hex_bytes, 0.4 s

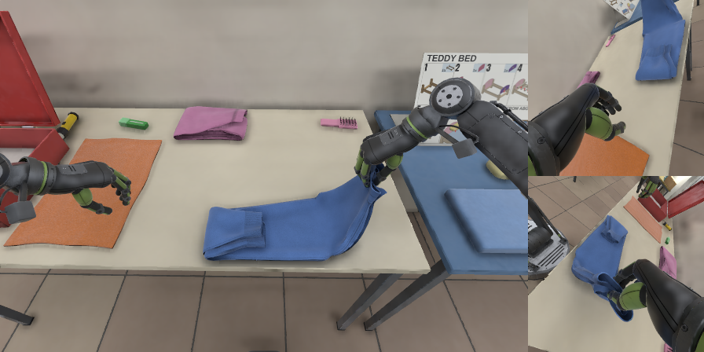R 257 453 396, 10 100 0, -100 10 2, 0, tips 20 41 124, 23 59 126, 6 54 125, -13 50 122, -27 52 109. L -328 462 331, 6 100 5, -72 8 -69, 22, tips 15 -28 124, 21 -65 126, 4 -66 125, -12 -66 122, -28 -68 109. Base. Head 0 48. Camera 611, 0 74 67, 100 0 0

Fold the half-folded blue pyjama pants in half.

80DA6868F8CF7FF7FEFFF800800800800800800800800800800800800800800800800800800800800800C59800800800800800800800800800800800800800800800800800800800800
